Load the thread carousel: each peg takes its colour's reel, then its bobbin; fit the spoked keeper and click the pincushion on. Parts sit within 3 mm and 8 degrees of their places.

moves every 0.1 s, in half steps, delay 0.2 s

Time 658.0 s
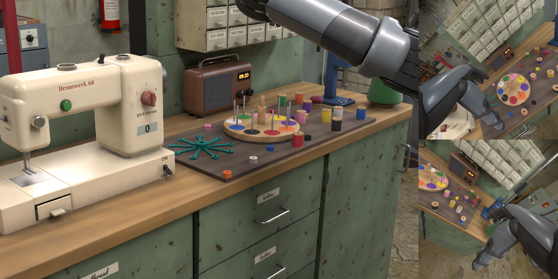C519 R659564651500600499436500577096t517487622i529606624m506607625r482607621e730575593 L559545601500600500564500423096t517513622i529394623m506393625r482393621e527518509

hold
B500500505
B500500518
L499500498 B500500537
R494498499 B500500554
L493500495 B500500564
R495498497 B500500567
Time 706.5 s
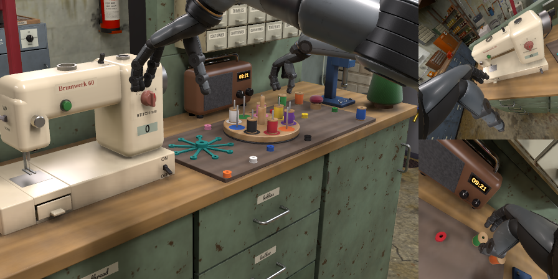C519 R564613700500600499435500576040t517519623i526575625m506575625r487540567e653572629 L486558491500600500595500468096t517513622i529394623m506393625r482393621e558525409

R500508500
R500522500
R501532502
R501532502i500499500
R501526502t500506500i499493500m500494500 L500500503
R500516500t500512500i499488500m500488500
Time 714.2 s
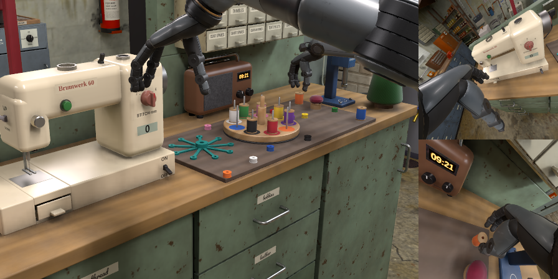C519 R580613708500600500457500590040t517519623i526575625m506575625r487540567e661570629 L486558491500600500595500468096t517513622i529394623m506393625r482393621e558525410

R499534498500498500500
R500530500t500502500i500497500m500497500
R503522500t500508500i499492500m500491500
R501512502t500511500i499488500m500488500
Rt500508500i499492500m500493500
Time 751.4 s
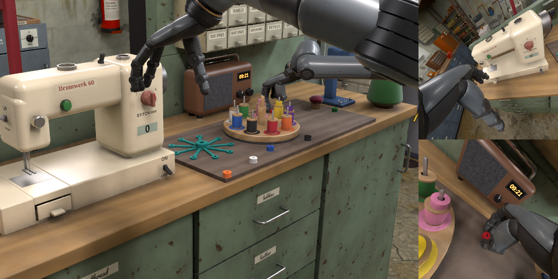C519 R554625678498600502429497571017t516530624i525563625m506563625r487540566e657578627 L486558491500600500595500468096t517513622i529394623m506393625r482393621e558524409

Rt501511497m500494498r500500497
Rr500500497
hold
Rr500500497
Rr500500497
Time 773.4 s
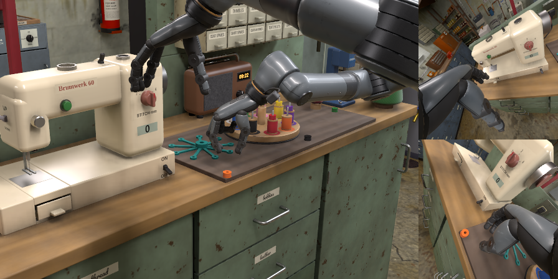C519 R515617555498600500401498515030t517524624i526570625m506570624r487540567e612586606 L486558491500600500595500468096t517513622i529394623m506393625r482393621e558525410

R500514474498494501500
R502506493
R501502502
hold
hold
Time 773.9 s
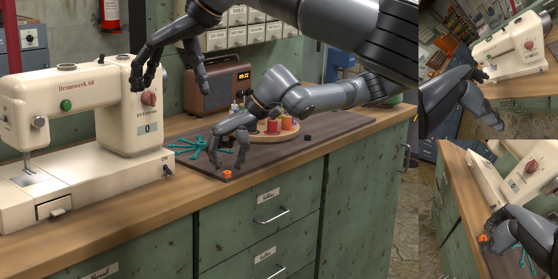C519 R514620549497600499401497511030t517524624i526570625m506570624r487540567e610588603 L486558492500600500595500468096t517513622i529394623m506393625r482393621e558525410

hold
hold
hold
R501500502
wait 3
R498516501
R500532503500502500500t500504500i500496500m500498501
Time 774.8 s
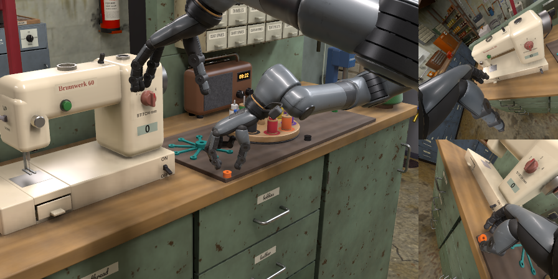C519 R514620549497600499401498511030t517524624i526570625m506570624r487540567e610588603 L486558491500600500595500468096t517513622i529394623m506393625r482393621e558525410

R501528502t500510500i499491500m500492501
R502514499t500507500i499494500m500494500
Rt501506499i500497499m500497499r500500499
R500502500t500502500i500497500m500497500r500499500
Ri500498500m500499500r500500501
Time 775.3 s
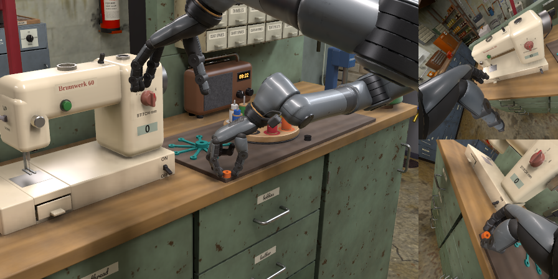C519 R514625549497600499401498512016t517531624i525563625m506564625r487540567e611590603 L486558491500600500595500468096t517513622i529394623m506393625r482393621e558525410

Rt500506498i500496499m500497499r500500499
Rt501511497i500495498m500495498r500500497
Rt502512496i500494498m500495498
R501498502t502512496i499493498m500494498r500500497
R505484509500502500500r500500497
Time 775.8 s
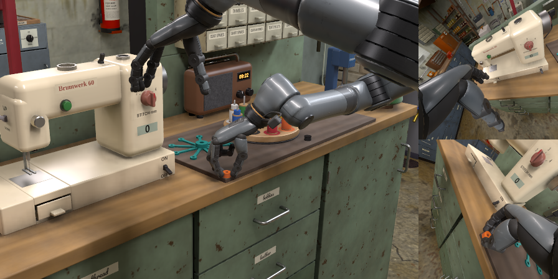C519 R514626549497600499401498512012t516533623i525561624m506562624r487540565e611590603 L486558491500600500595500468096t517513622i529394623m506393625r482393621e558525410

R512470521500504500500r500500497
R530458546500506500500r500500497e523484535
R544452570500508500500e545482551
R554454585500510500500r500501497e557482554
R555458589502510499500
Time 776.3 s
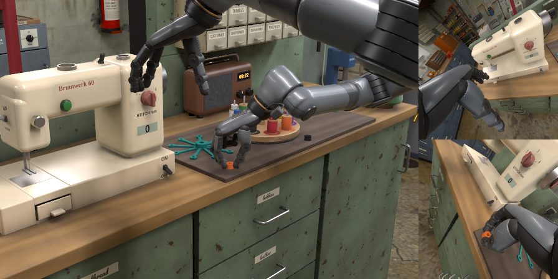C519 R518619556497600499401497515012t517533623i525561625m506562624r487540560e617587610 L486558491500600501595500468096t517513622i529394623m506393625r482393621e558525410

R556462591502510499500
R554464588499508498500r500501499
R555466589499508498500
R556466591502508499500
R556470591502508499500r500501499e578464532
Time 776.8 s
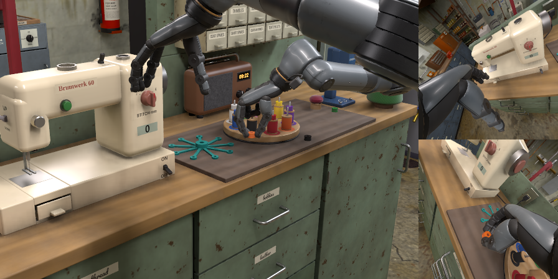C519 R533608580497600499403497524012t517533623i525561625m506562624r487541557e636582622 L486558491500600501595500468096t517513622i529394623m506393625r482393621e558525410

R556472591502510499500e582460528
R558476592502510499500
R558480592500510500500
R555488589500508500500
R550498583500508500500
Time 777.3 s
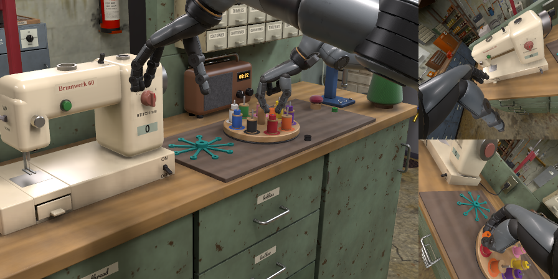C519 R548601605497600500405497532012t517533623i525561625m506562624r486543556e659572629 L486558491500600500595500468096t517513622i529394623m506393625r482393621e558524409

R535510559502508499500
R518518532502506499500
R506514511 L499500498
R501506502
R500500500
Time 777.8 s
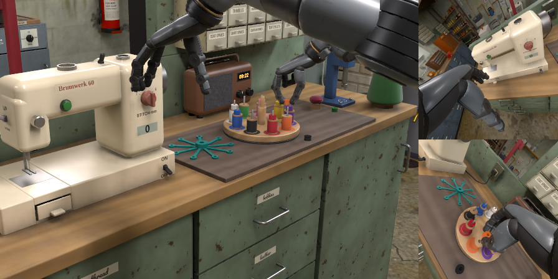C519 R558602621497600500407497538012t517533623i525561625m506562624r486543556e671568628 L486558492500600500595500468096t517513622i529394623m506393625r482393621e558524409

hold
R500500500
R502502499
R504504499m500494497
R504508499
R503512500 L501500502
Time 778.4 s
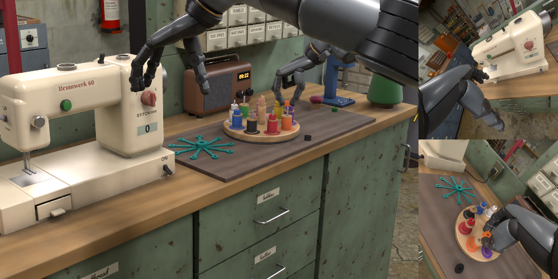C519 R558603621498600501407497538012t517533623i525561625m506562624r486543556e671568628 L486558491500600500595500468096t517513622i529394623m506393625r482393621e558524409

R503518500
R500522500
R500522500
R500520500t501509498i500495499m500496499
R500514500t500503499i500498499m500498499
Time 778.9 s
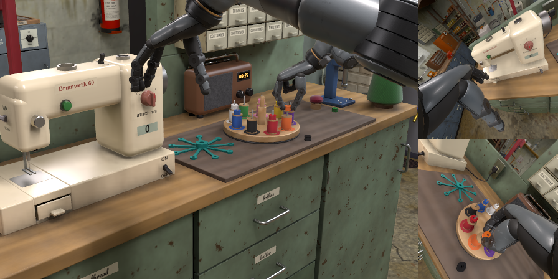C519 R558607621498600501407498538012t517533623i525561625m506561624r486543556e672570628 L486558492500600500595500468096t517513622i529394623m506393625r482393621e558525410

R500510500t500499500i500501500m500501500
Rt500499500m500501500
Rt500499500i500502500m500502500
Rt500498500i500503500m500502500 L499500498
Rt500494500i501507500m500506500r500499502
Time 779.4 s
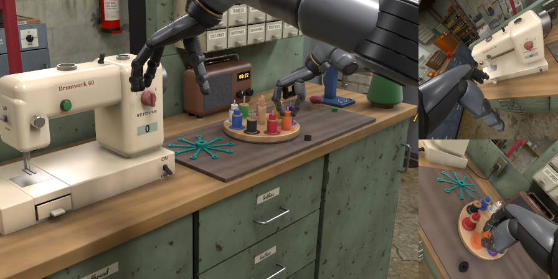C519 R558610621497600501407497538015t516531623i525562625m506563624r486543556e672571627 L486558492500600500595500468096t517513622i529394623m506393625r482393621e558524410

Rt500494500m500506500r500499505
Rt501495500r500498506
Rr500498506
Rr500499505
R500496500500492500500t500499500
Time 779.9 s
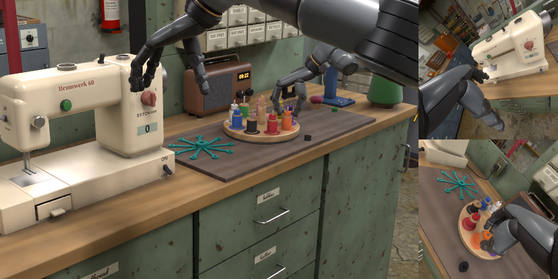C519 R558610621497600501407497538029t517525623i526570625m506570624r487541562e672571627 L486558491500600500595500468096t517513622i529394623m506393625r482393621e558525410

R500488500500480500500r500500502
R500478500500472500500
R502470499500466500500
R509462495499464498500
R516458495500464500500e518450503
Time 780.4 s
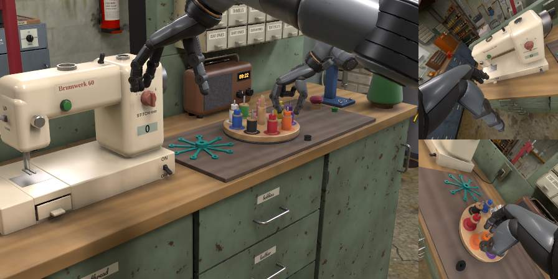C519 R559607621498600500403498523030t517524623i526570625m506570624r487540566e674566628 L486558491500600500595500468096t517513622i529394623m506393625r482393621e558525410

R525466493500462500500
R532480489498462501500
R535500487498464501500
R535516487500464500500
R531532487499462498500
